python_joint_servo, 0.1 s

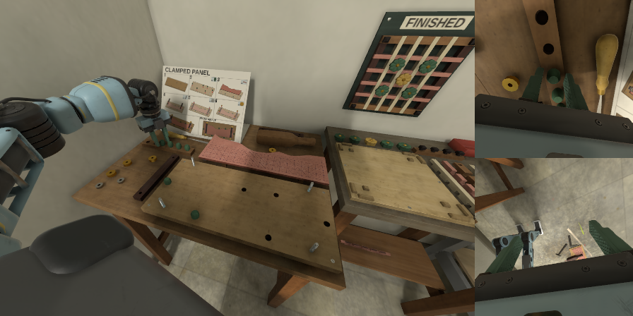R joints 157 83 -105 124 104 -103 42, 379 -399 955, 0 1 -100, 1 -100 -1, 110. L joints 127 65 -99 62 -86 87 -106, 550 588 837, -1 0 -100, 98 -21 -1, 35. Torso joints 319. Base. Head 29 41. Camera 215 40 1228, 66 36 -66, 48 -88 0
right.servo_j([2.743, 1.451, -1.832, 2.170, 1.823, -1.800, 0.730])
right.gripper.move(0.110)
left.servo_j([2.222, 1.132, -1.725, 1.080, -1.503, 1.521, -1.842])
left.gripper.move(0.035)
torso.move(0.319)
base.move(0.000, 0.000, 0.000)
head.move(0.498, 0.720)

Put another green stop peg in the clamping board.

left.servo_j([2.222, 1.131, -1.725, 1.078, -1.503, 1.521, -1.843])
left.gripper.move(0.000)
